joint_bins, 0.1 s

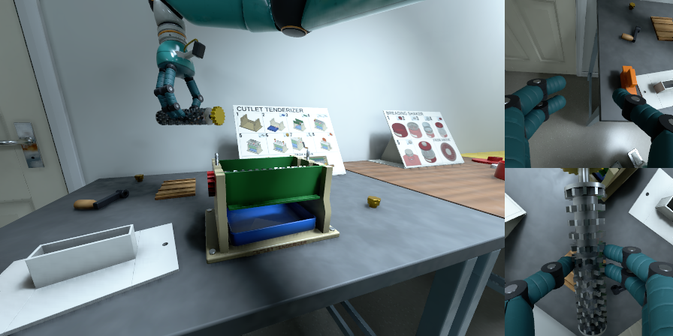R joints 108 49 -73 48 99 -111 -84, 580 -257 217, -15 -1 -99, -32 95 4, 30, tips 0 -24 144, 12 23 146, -12 23 146. L joints 45 61 6 121 -104 88 -74, 502 255 233, 62 -42 -67, -52 -85 6, 50, tips 0 34 145, 12 -32 147, -12 -33 147. Torso joints 468. Base. Head -46 14. Camera 173 -67 188, 68 -70 -24, -72 -70 0

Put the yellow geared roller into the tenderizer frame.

127 138 128 143 135 132 156 31 128 128 128 128 128 128 128 128 128 138 121 118 123 134 132 136 101 128 128 128 128 128 128 128 128 128 128 128 128 128 128 128
